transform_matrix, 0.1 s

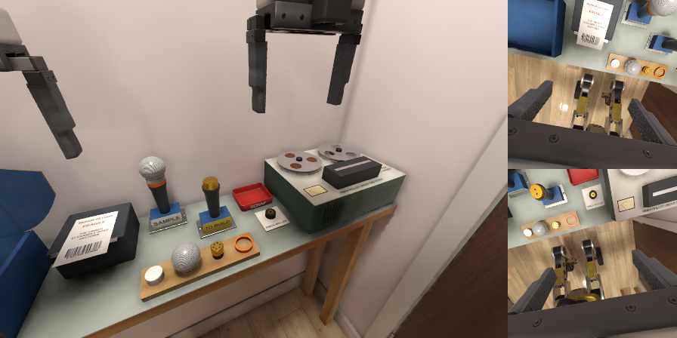R 351 -199 1084, 0 0 -100, 0 -100 0, 110. L 381 132 1050, 0 0 -100, 0 -100 0, 110. Base. Camera 123 -35 1133, 80 -34 -50, -39 -92 0
right matrix: 1.000 0.000 0.000 0.351 0.000 -1.000 0.000 -0.199 0.000 0.000 -1.000 1.084; gripper: 0.110
left matrix: 1.000 0.001 0.001 0.381 0.001 -1.000 0.000 0.132 0.001 0.000 -1.000 1.050; gripper: 0.110
base: 0.000 0.000 0.000

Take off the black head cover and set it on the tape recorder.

right matrix: 1.000 -0.018 0.000 0.352 -0.018 -1.000 0.000 -0.201 0.000 0.000 -1.000 1.082
left matrix: 1.000 0.002 0.001 0.381 0.002 -1.000 0.000 0.132 0.001 0.000 -1.000 1.049
